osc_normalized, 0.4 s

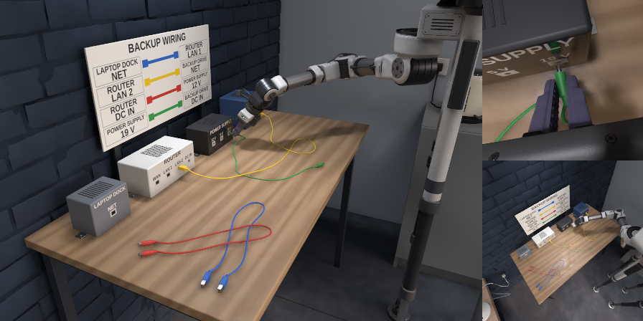R 834 46 49, 56 1 -83, 1 -100 -1, 11. Base. Camera 158 1284 597, 42 -80 -43, -89 -46 -1

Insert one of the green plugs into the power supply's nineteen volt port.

[0.045, 0.002, -0.002, 0.000, 0.000, 0.000, 1.00, 0.000, 0.000, 0.000]
